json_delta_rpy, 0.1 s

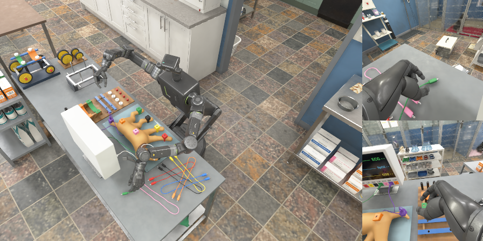R 503 -303 252, 23 63 -74, 94 -34 0, 9, tips 14 30 124, 15 64 126, 6 43 74, -10 40 66, -21 39 60. L 764 351 50, 41 -23 -88, -50 -87 0, 13, tips 15 -27 124, 15 -66 126, 6 -44 74, -10 -40 66, -22 -40 59. Base. Camera 1030 993 1446, -47 -45 -76, -73 68 5

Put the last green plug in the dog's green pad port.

{"left": {"position": {"x": -0.1, "y": -0.1, "z": 0.9}, "rotation": {"roll": 0.0, "pitch": 0.0, "yaw": 0.3}, "grip": 0.01}}
